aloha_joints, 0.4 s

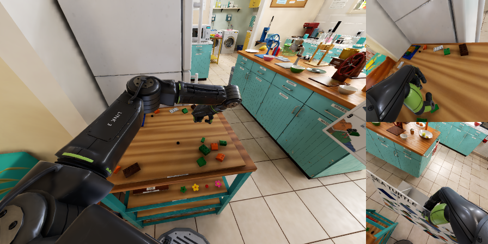R joints 134 52 -87 47 -103 112 -128, 479 -503 1288, 7 41 -91, 54 -78 -32, 0, tips 15 41 124, 19 54 125, 4 54 125, -13 52 121, -27 51 109. L joints 98 12 -104 72 74 -107 143, 572 131 949, 12 -1 -99, -9 -100 -1, 15, tips 17 -26 107, 17 -68 107, 6 -43 74, -10 -40 66, -21 -39 60. Torso joints 385. Base. Head 24 41. Camera 101 31 1361, 69 30 -66, 40 -92 0
[1.714, 0.216, -1.812, 1.265, 1.286, -1.871, 2.504, 0.16, 0.017, -0.026, 0.107, 0.017, -0.068, 0.107, 0.006, -0.043, 0.074, -0.010, -0.040, 0.066, -0.021, -0.039, 0.060, 2.331, 0.910, -1.512, 0.816, -1.805, 1.962, -2.226, 0.00, 0.015, 0.041, 0.124, 0.019, 0.054, 0.125, 0.004, 0.054, 0.125, -0.013, 0.052, 0.121, -0.027, 0.051, 0.109, 0.385, 0.000, 0.000, 0.000, 0.410, 0.721]

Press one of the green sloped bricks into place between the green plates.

[1.679, -0.047, -1.768, 0.962, 1.326, -1.959, 2.600, 0.16, 0.017, -0.026, 0.107, 0.017, -0.068, 0.107, 0.006, -0.044, 0.074, -0.010, -0.040, 0.066, -0.022, -0.040, 0.059, 2.333, 0.908, -1.511, 0.818, -1.804, 1.965, -2.223, 0.00, 0.016, 0.057, 0.117, 0.020, 0.039, 0.119, 0.005, 0.052, 0.124, -0.013, 0.050, 0.121, -0.027, 0.051, 0.109, 0.385, 0.000, 0.000, 0.000, 0.410, 0.721]
